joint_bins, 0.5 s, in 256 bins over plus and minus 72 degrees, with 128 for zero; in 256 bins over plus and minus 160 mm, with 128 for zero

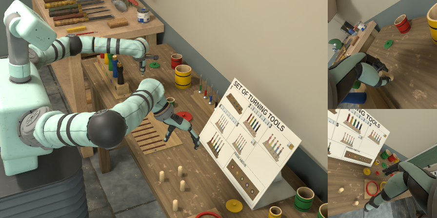R joints 133 89 -120 126 -134 92 -106, 463 -323 265, 0 0 -100, 78 -63 0, 81, tips 13 -10 103, 18 89 104, 3 90 105. L joints 66 56 -56 71 76 -109 132, 617 414 93, 1 0 -100, -35 -94 0, 11, tips 13 -28 104, 20 -51 105, 5 -51 105. Torso joints 236. Base. Camera -11 -1263 1146, 33 74 -58, 91 -40 0

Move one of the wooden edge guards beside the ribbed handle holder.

128 128 128 128 128 128 128 255 128 128 128 128 128 128 128 128 128 122 137 130 153 122 143 104 0 128 128 128 128 128 128 128 128 128 128 128 128 128
